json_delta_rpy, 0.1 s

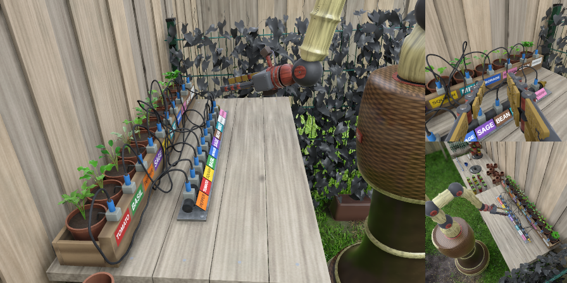R 610 -59 227, 81 -51 -29, -54 -84 0, 40. Base. Camera 524 1026 579, 13 -88 -45, -99 -11 -7

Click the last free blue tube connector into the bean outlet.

{"arm": {"position": {"x": -2.2, "y": 1.1, "z": 7.3}, "rotation": {"roll": 0.6, "pitch": 0.8, "yaw": 0.0}}}
